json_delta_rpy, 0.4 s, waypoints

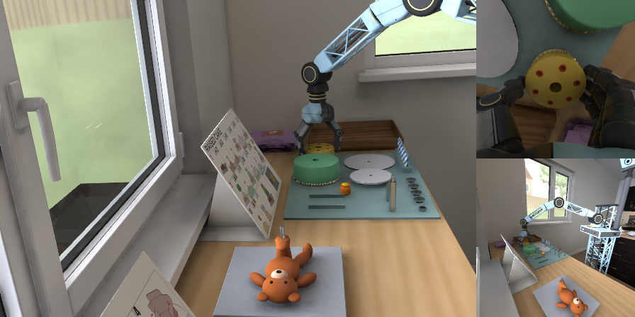R 914 -190 838, 1 0 -100, 82 57 1, 108, tips 0 -67 177, 30 60 179, 0 64 178, -30 60 179. Camera 235 1447 1398, 51 -81 -31, -86 -51 -9

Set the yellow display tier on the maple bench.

{"arm": {"position": {"x": 0.3, "y": 0.2, "z": 3.3}, "grip": 0.60, "thumb": {"thumb_x": 0.0, "thumb_y": 15.6, "thumb_z": -0.4}, "index": {"index_x": 0.0, "index_y": -8.5, "index_z": -0.5}, "middle": {"middle_x": 0.0, "middle_y": -14.2, "middle_z": 0.0}, "ring": {"ring_x": 0.0, "ring_y": -8.2, "ring_z": -0.1}}}
